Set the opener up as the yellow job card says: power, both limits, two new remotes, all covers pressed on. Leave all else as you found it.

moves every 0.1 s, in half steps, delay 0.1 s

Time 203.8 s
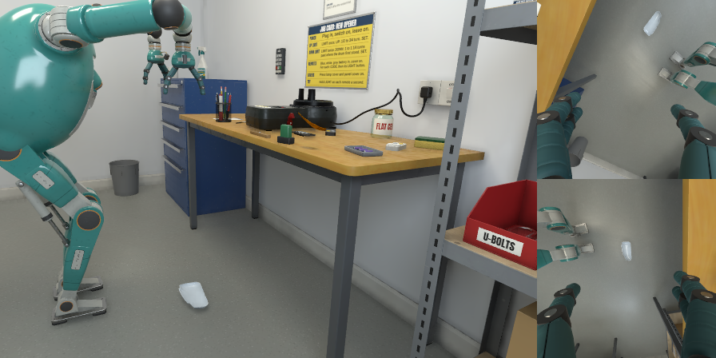C515 R418503610500600500593500536126t500427645i512572647m488572646e425446535 L364496700500600500449500414124t500571645i512430646m488430647e294418715

R500504500 L500504500
R500510500e504520501 L500510500e501506498
R500520500e506536502 L500518500e503512500
R500526500499500502500e507544504 L500524500e502520501
R500528500e507546504 L502530501500500500500e502526501
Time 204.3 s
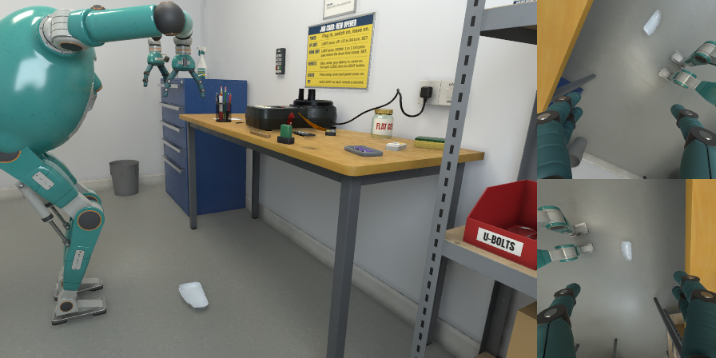C515 R418506610500600500593500536126t500427645i512572647m488572646e425450535 L364499700500600500449500414124t500571645i512430646m488430647e294420715

R498538499e509556502 L500538500e503538503
R500540500e509558502 L500538500e501542506
R500546500e509560502 L500546500e503542505
R500552500e507560504 L500552500e505540504
R500548500e506556502 L500548500e505540504
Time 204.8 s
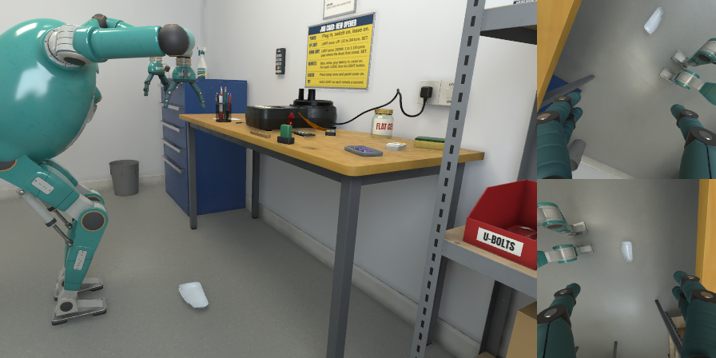C515 R418520610499600500593501536126t500427645i512572647m488572646e428468536 L364512700499600500449500414124t500571645i512430646m488430647e295432716

R500540500e506550502 L500540500e502540504
R500540500e506550502 L500540500e502540504
R500538500e506550502 L499538502e501542506
R500538500e506548502 L502538501e501540506
R500542500e506548502 L500540500e503540505
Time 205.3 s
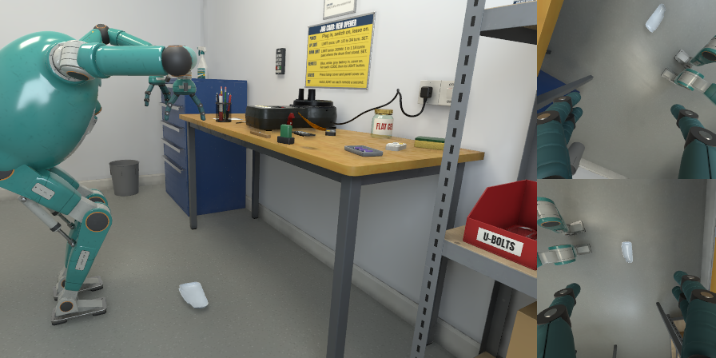C515 R418531610499600500593501536126t500427645i512572647m488572646e430482536 L364523700499600500449500414124t500571645i512430646m488430647e296443718

R502540501e506546502 L500540500e503538505
R500538500e506544502 L500538500e502536504
R500538500e506544502 L500536500e502538504
R500536500e507544504 L500538500e502540507
R500538500e507546504 L500538500e503540505
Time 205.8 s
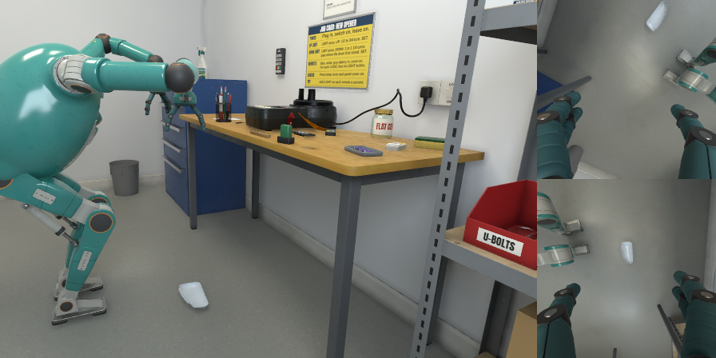C515 R418540610499600500593501536126t500427645i512572647m488572646e431492537 L364533700499600500449500414124t500571645i512430646m488430647e296451719

R500544500e507550504 L500542500e503542505
R500542500e507550504 L500542500e502546507
R502544501e509552505 L502544501e504548508
R502542501e509552505 L502542501499500502500e502548510
R500540500e509550505 L500542500e502548510
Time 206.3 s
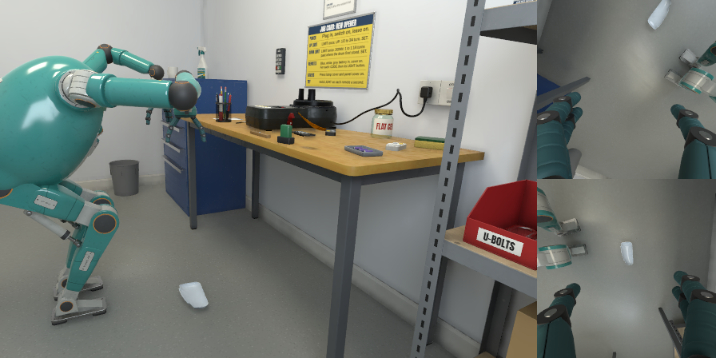C515 R418553610499600500593501536126t500427645i512572647m488572646e433509538 L364546700499600500449499414124t500571645i512430646m488430647e297466721

R500538500e509548505 L500540500e501548508
R500542500e511552506 L500542500e500550510
R500546500e511554506 L500544500e501552511
R500542500e511552506 L500542500e501552511
R500542500e511552506 L500542500e501552511
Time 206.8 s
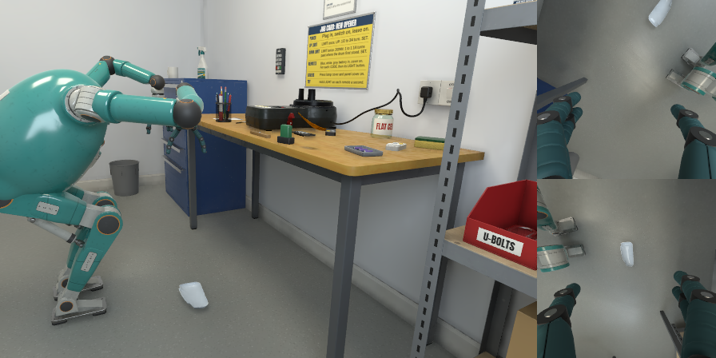C515 R418564610499600500593501536126t500427645i512572647m488572646e435520539 L364556700499600500449499414124t500571645i512430646m488430647e297477723

R500540500e511550506 L500540500e501552511
R502538501e511548506 L500538500e500550510
R500540500e512550507 L500540500e500550510
R500544500e512554507 L500544500e501556511
R500540500e512552507 L500540500e500556513
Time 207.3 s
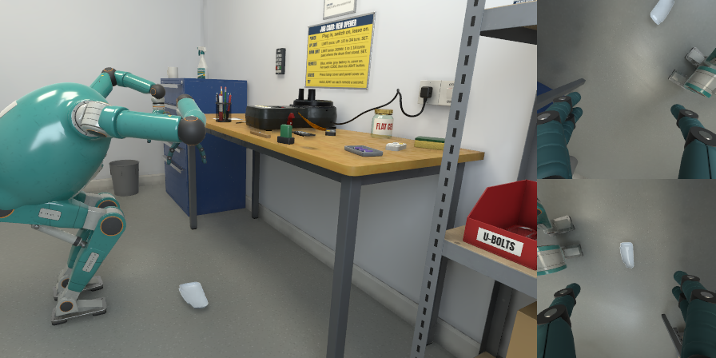C515 R418576610499600500593501536126t500427645i512572647m488572646e439537541 L364568700499600500449499414124t500571645i512430646m488430647e297494727

R500536500e512548507 L500538500e501552511
R500538500e512548507 L500538500e501552511
R500540500e512548507 L500538500501500498500e500552510
R500542500e511550506 L500540500e500552510
R500540500e509548508 L500540500e502548510
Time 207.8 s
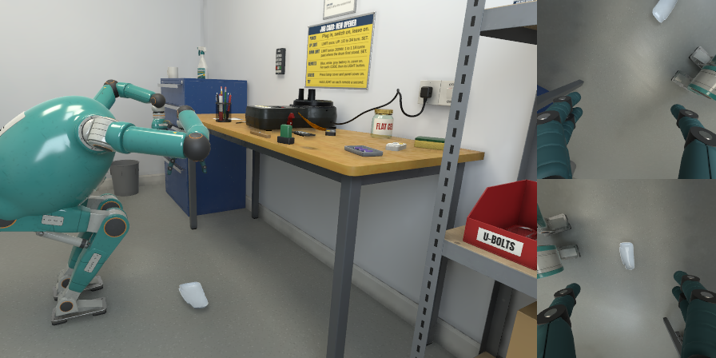C515 R418586610500600500593500536126t500427645i512572647m488572646e442547542 L365578700500600500449500414124t500571645i512430646m488430647e297506729

R497536500e508544506 L500538500e502544507
R497530500e508538506 L497532500e501538506
R500524500e508534506 L498524499e499532504
R500518500e505524504 L500518500e500520503
R500512500501500498500e500514503 L500512500
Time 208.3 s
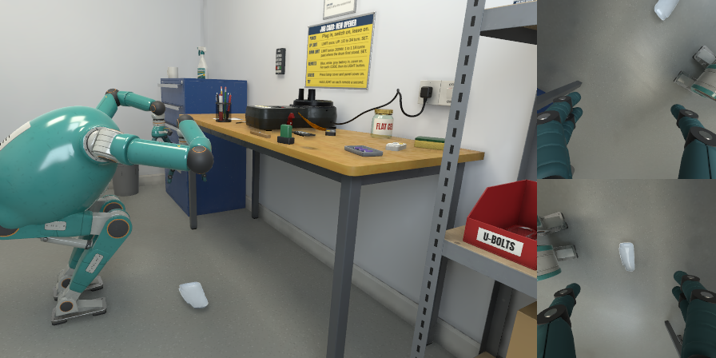C515 R418594610500600500593500536126t500427645i512572647m488572646e444559544 L364587700500600500449500414124t500571645i512430646m488430647e298517731

Re499508502
R500504500500500500500
R500502500
hold
hold
E449500
